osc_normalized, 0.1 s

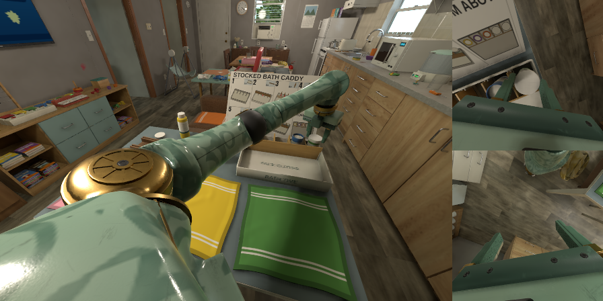R 400 -286 238, 0 0 -100, 0 100 0, 110. L 701 377 92, 25 4 -97, 23 -97 1, 49. Base. Head 62 38. Camera 141 76 433, 37 70 -61, 88 -47 0

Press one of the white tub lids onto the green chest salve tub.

[0.000, 0.000, 0.000, 0.000, 0.000, 0.000, -1.00, -0.003, 0.002, -0.006, 0.000, 0.000, 0.000, 0.32, 0.000, 0.000, 0.000, 0.000, 0.000]
